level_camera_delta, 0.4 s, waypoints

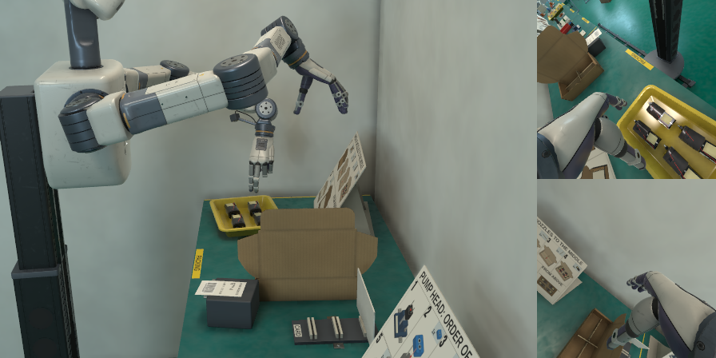R 126 374 1722, 0 100 0, 99 0 13, 96, tips 15 -12 123, 21 106 124, 4 106 125, -13 107 122, -28 104 102. L -51 675 2073, -3 96 27, 15 -26 95, 96, tips 15 11 123, 23 -105 125, 6 -105 125, -10 -41 66, -22 -40 59. Base. Camera 846, -1 31 95, 100 2 0

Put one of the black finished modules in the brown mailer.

R500500500t500500500 L500511519510442507500t500499500i500500500m500500500r500500500l500500500 B500500500
